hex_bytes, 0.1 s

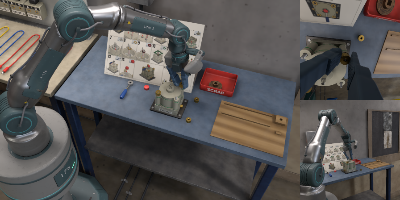R 133 943 928, 17 98 -10, 85 -20 -48, 19. Base. Camera 1055, -1 75 67, 100 1 0

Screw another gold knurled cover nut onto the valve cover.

7FA7FB8007E37D58A4FE8800800800
